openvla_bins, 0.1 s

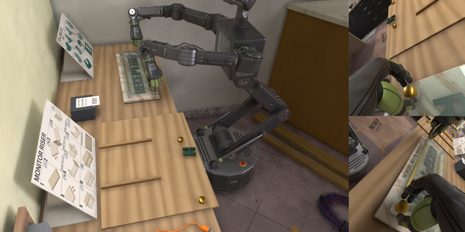R -230 -456 1944, -1 77 64, 27 62 -74, 29, tips 15 24 124, 24 69 125, 6 69 125, -10 40 66, -21 39 60. L -122 -156 1596, -1 76 65, -44 -59 68, 30, tips 15 -24 125, 24 -69 125, 6 -69 126, -10 -41 66, -22 -39 60. Base. Camera 984, 1 -76 -65

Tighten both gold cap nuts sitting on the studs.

128 128 128 129 127 126 79 128 128 128 128 128 128 128 128 128 128 128 128 128 128 128 128 128 128 129 126 125 78 128 128 128 128 128 128 128 128 128 128 128 128 128 128 128 128 128 128
